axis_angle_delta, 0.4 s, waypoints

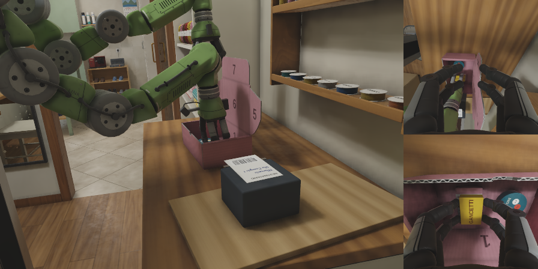R 545 -32 873, 7 -1 -100, 1 100 0, 41, tips 18 -27 147, 18 30 146, -18 29 147, -18 -28 147. L 601 150 1081, 2 -14 -99, 100 1 1, 29, tips 18 23 147, 18 -22 147, -18 -23 147, -18 23 147. Base. Camera 257 -815 1193, 28 90 -32, 95 -32 -6

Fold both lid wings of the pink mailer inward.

right position: 0.0 0.0 0.0; gripper: 4.8; thumb: 0.0 -0.5 0.0; index: 0.0 0.2 0.0; middle: 0.0 0.4 0.0; ring: 0.0 -0.4 0.0
left gripper: 3.0; index: 0.0 0.0 0.0; middle: 0.0 0.0 0.0; ring: 0.0 0.0 0.0
base: 0.0 0.0 0.0
